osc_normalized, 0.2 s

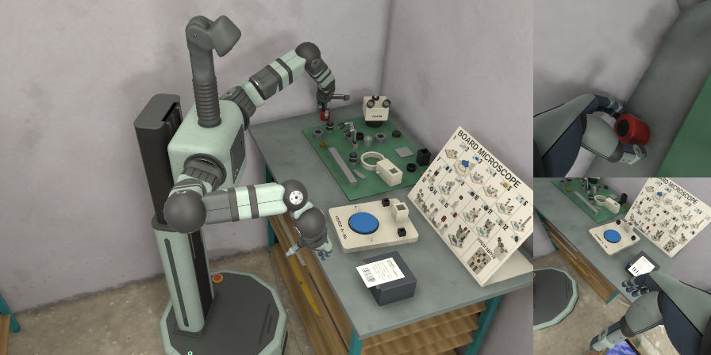R 378 -305 254, -48 5 -88, 71 60 -36, 81, tips 13 -10 103, 18 89 104, 3 90 105, -11 90 102. L 314 693 31, 2 0 -100, 26 -97 0, 54, tips 12 -6 105, 20 -72 105, 5 -72 105, -9 -34 54. Base. Camera 499 -1150 1209, -19 75 -64, 98 21 -4

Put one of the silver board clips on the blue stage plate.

[0.000, 0.000, 0.000, 0.000, 0.000, 0.000, -1.00, 0.000, 0.000, 0.000, 0.000, 0.000, 0.000, 0.000, 0.000, 0.000, 0.000, 0.000, 0.000, -0.001, 0.001, 0.061, 0.000, 0.000, 0.000, -0.34, 0.000, 0.000, 0.000, 0.000, 0.000, 0.000, 0.000, 0.000, 0.000, 0.000, 0.003, 0.009, 0.000, 0.000, 0.000]
